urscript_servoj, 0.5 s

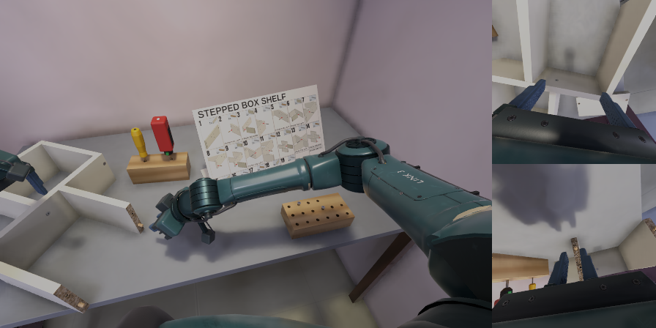R joints 66 25 -96 95 -139 36 -141, 502 50 77, 43 57 -70, -77 63 4, 23. L joints 100 42 -114 75 -85 74 -99, 570 314 178, 8 8 -99, -77 64 -1, 104. Torso joints 404. Base. Head -22 42. Camera 107 -31 578, 69 -28 -67, -37 -93 0
servoj([1.1513, 0.4345, -1.6690, 1.6553, -2.4333, 0.6301, -2.4564]) # right
rq_move(202) # right
servoj([1.7507, 0.7351, -1.9904, 1.3052, -1.4763, 1.2942, -1.7201]) # left
rq_move(15) # left
set_torso([0.404])
set_base([0.000, 0.000, 0.0000])
set_head([-0.3823, 0.7330])

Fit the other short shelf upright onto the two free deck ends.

servoj([1.1518, 0.4342, -1.6688, 1.6558, -2.4335, 0.6315, -2.4557]) # right
servoj([1.7625, 0.9557, -2.0388, 1.2290, -1.5122, 1.2401, -2.0212]) # left
rq_move(1) # left
set_base([0.000, 0.000, -0.0001])
